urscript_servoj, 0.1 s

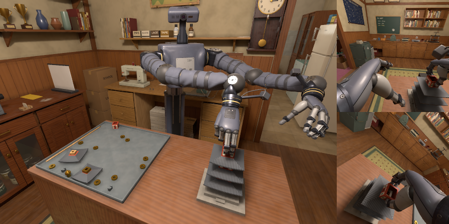R joints 86 -2 -82 39 45 -83 78, 742 -62 220, 0 0 -100, 80 -60 0, 40, tips 14 18 124, 24 72 126, 7 73 126, -10 43 56, -22 42 51. L joints 73 17 -33 32 91 -58 -16, 787 145 293, 3 -70 -71, -93 24 -28, 96, tips 15 12 123, 21 -106 124, 4 -106 125, -13 -107 122, -28 -104 102. Torso joints 711. Base. Camera 1151 -387 580, -88 23 -42, 26 97 -1
servoj([1.4985, -0.0273, -1.4367, 0.6762, 0.7904, -1.4522, 1.3640]) # right
rq_move(149) # right
set_thumb([0.014, 0.018, 0.124]) # right
set_index([0.024, 0.072, 0.126]) # right
set_middle([0.007, 0.073, 0.126]) # right
set_ring([-0.010, 0.043, 0.056]) # right
set_little([-0.022, 0.042, 0.051]) # right
servoj([1.2822, 0.3008, -0.5789, 0.5586, 1.5913, -1.0170, -0.2760]) # left
rq_move(0) # left
set_thumb([0.015, 0.012, 0.123]) # left
set_index([0.021, -0.106, 0.124]) # left
set_middle([0.004, -0.106, 0.125]) # left
set_ring([-0.013, -0.107, 0.122]) # left
set_little([-0.028, -0.104, 0.102]) # left
set_torso([0.711])
set_base([0.000, 0.000, 0.0000])

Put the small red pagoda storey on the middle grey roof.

servoj([1.5179, -0.0117, -1.4240, 0.6941, 0.7957, -1.4721, 1.3507]) # right
rq_move(134) # right
set_thumb([0.014, 0.014, 0.124]) # right
set_index([0.024, 0.076, 0.126]) # right
set_middle([0.007, 0.076, 0.126]) # right
servoj([1.2812, 0.3016, -0.5794, 0.5621, 1.5907, -1.0166, -0.2738]) # left
set_base([0.000, 0.000, 0.0003])
